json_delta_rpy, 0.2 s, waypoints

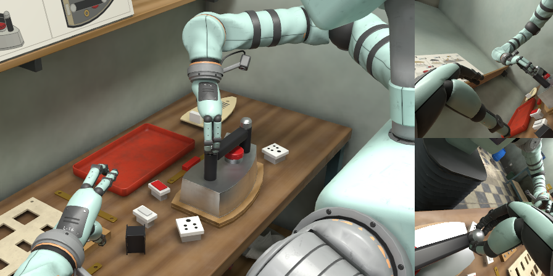R 457 -143 140, 0 0 -100, -60 80 0, 20, tips 13 22 104, 20 55 105, 5 53 105. L 447 138 166, 34 -78 -53, -22 48 -85, 81, tips 13 10 103, 18 -89 104, 3 -90 105. Base. Camera -43 596 650, 49 -72 -49, -82 -58 3

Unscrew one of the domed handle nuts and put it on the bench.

{"right": {"position": {"x": 0.3, "y": 0.4, "z": -0.4}, "rotation": {"roll": -0.5, "pitch": 0.2, "yaw": 25.0}, "grip": 0.04, "thumb": {"thumb_x": 1.0, "thumb_y": 9.0, "thumb_z": -2.0}, "index": {"index_x": 0.0, "index_y": -3.0, "index_z": -1.0}, "middle": {"middle_x": 0.0, "middle_y": -3.0, "middle_z": -1.0}}, "left": {"position": {"x": 0.2, "y": 0.3, "z": -0.1}, "index": {"index_x": 0.1, "index_y": 0.0, "index_z": 0.0}}}
